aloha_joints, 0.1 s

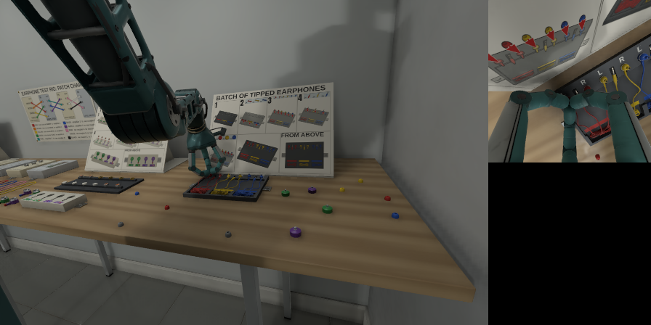R joints -76 30 69 2 -62 165, 228 506 18, 13 -7 -99, -4 -100 6, 4, tips 0 -11 134, 8 5 134, -9 5 134. Torso joints 685. Base. Camera 195 -172 255, 20 93 -30, 97 -24 -10
[-1.318, 0.532, 1.197, 0.027, -1.084, 2.876, 0.03, 0.000, -0.011, 0.134, 0.008, 0.005, 0.134, -0.009, 0.005, 0.134, 0.685, 0.000, 0.000, 0.000]

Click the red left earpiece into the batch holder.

[-1.299, 0.512, 1.301, 0.083, -1.165, 2.872, 0.02, 0.000, -0.010, 0.135, 0.008, 0.005, 0.135, -0.008, 0.005, 0.134, 0.685, 0.000, 0.000, -0.002]
